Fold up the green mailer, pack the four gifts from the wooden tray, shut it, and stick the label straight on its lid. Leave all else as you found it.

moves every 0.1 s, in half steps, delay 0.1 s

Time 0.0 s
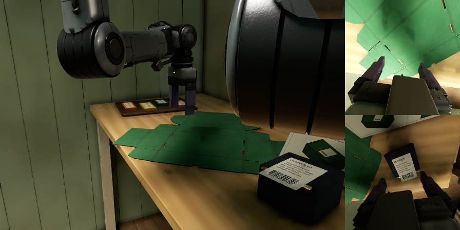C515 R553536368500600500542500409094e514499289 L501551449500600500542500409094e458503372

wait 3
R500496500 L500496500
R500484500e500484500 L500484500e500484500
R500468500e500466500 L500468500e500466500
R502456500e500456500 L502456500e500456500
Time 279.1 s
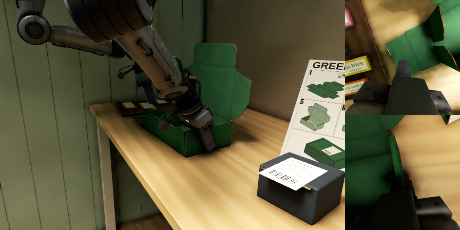C515 R521575432540589522547500412013e473485343 L475561516530595504494506400000e378488480

L483520529499466488500
L486522527499466488500
L488524525499466488500
L490528521499466488500
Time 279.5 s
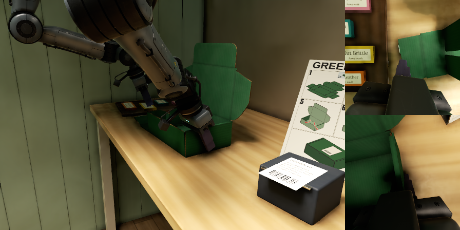C515 R521575432540589522547500412013e473485343 L471565522537592512521504402000e374487477

L490532517501466488500
L493542511501468490500
L497548506499474492500
L500530502500486496500
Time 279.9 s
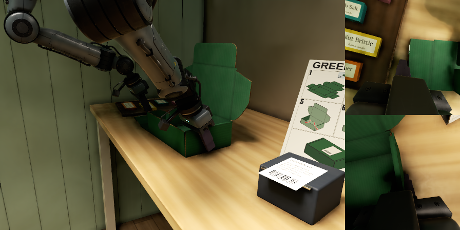C515 R521575432540589522547500412013e473485343 L470574525541589521544501410000e376488473

L500510500
L498502498500500500500
hold
L500500498
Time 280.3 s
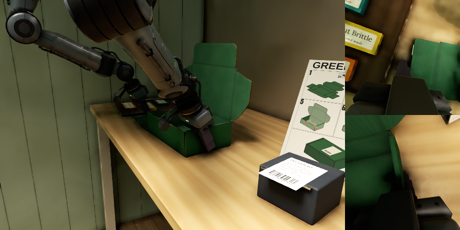C515 R521575432540589522547500412013e473485343 L470576526541588523548500412000e376488473

L505500492
L509500485
L510502481
L508498483
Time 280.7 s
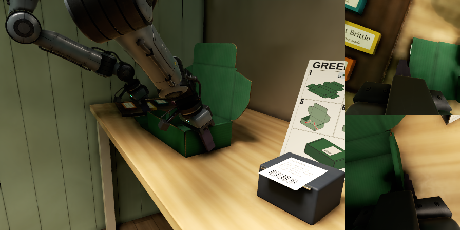C515 R521575432540589522547500412013e473485343 L471576523541588523548500412000e377488472

L505486486
L507474485
L507468485
L510464483
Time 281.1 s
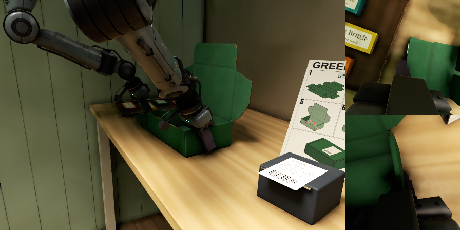C515 R521575431540589521547500412013e473485343 L472572521541588523548501412000e375487470

L510458479
L512454473498500500517
L517450465
L522446460500502498534
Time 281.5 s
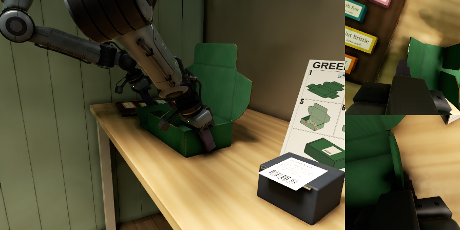C515 R521575431540589521547500412013e473485343 L474562517541589523548500413000e373487467

L526448454
L526452452500500500540
L529458450500500500540
L529464448500500500540
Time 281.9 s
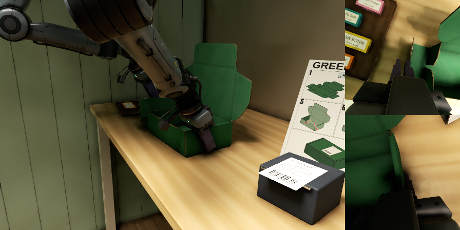C515 R521575431540589521547500412013e473485343 L479551508541588523548501412027e372487467

L531472445500500500533
L532482441
L536496435
L538508431
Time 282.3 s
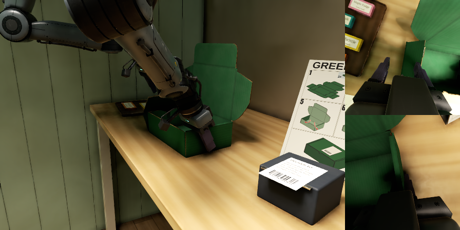C515 R521575431540589521547500412013e473485343 L486546495541588523548500412067e377488471

L534514439
L526520452
L517536469
L510550481
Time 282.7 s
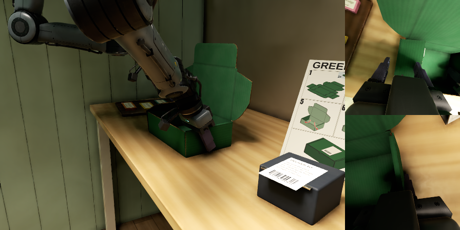C515 R521575431540589521547500412013e473485343 L493550483541588523548500412068e384489469

L503536492
hold
hold
hold
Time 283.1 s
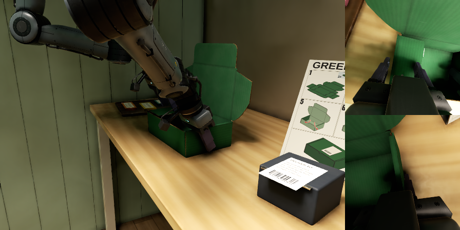C515 R521575431540589522548500412013e473485343 L494556481541588523548500412068e385489467

L498522502500502500495
L498542504
L498550502
L498552502
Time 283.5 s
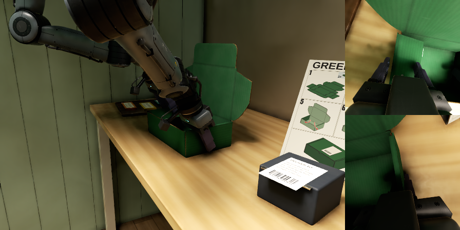C515 R521575432540589522548500412013e473485343 L494561482542588522548500412062e386489466

L498554500
L498548502500500500481
L495530508504498502500
L493514513506496505477
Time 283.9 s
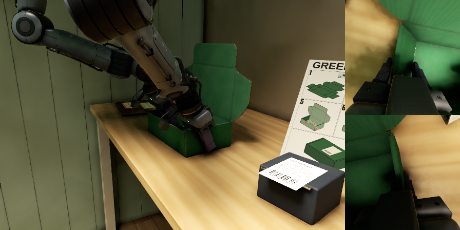C515 R521575432540589522548500412013e473485343 L494572482541588523548500412044e389489465

L491506515508496505500
L491504515508496505490
L490504519511494507490
L490502519515492507490
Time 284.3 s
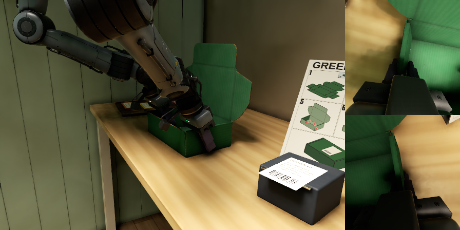C515 R521575432539589522548500412013e473485344 L492572484540588525549503413026e389490466

L493502513513494507490
L495504510510496505490
L497504506508496505492
L498504504506496505492
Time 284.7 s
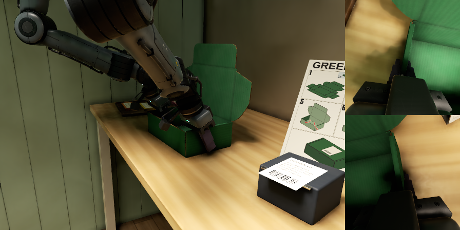C515 R521575431539589521548500412013e473485343 L491572486538588529551507414016e389490467

L498504504506496503492
hold
L498504504506496505500
hold
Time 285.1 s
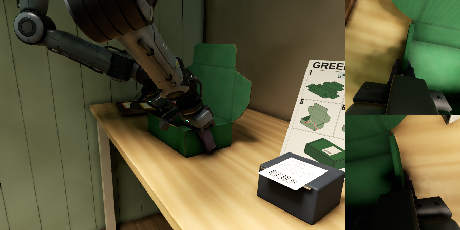C515 R521575431539589522548500412013e473485343 L491572486538588528550506414015e389490467

hold
L497504506508496505507
hold
L497512506
L497520506
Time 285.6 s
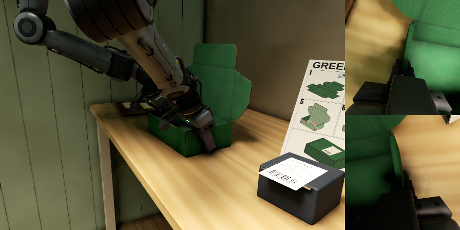C515 R521575432539589522548500412013e473485344 L491572486538588529550507414016e390490467

L500528504504496502507
L498532504
L498534504506498503507
L496536504506498503507
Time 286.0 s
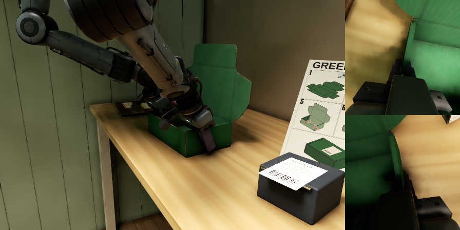C515 R521575431539590521548500412013e473484344 L492574486537588529551507414017e391490466

L498534502
hold
hold
hold
hold
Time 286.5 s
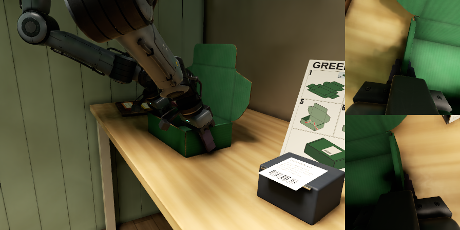C515 R521575431539589521548500412013e473484343 L491575486535589529551507414017e391490466

R500498500503500494521 L500522502504500496517
R500494500 L500514502501502494500
R500490500 L500506500499502492500
R502486500 L502496500499504492500
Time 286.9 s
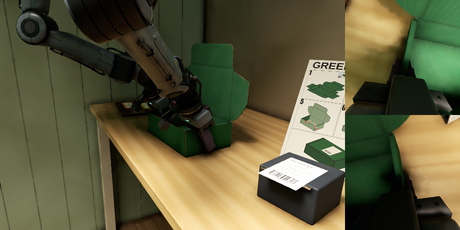C515 R521574431540589521548499412013e473485343 L491575485537589526551504414016e390490466

R502488500 L502488500497506492500
R498484498502500498500 L500478498497506492500
R481454490 L483448488
R468424477 L466420481
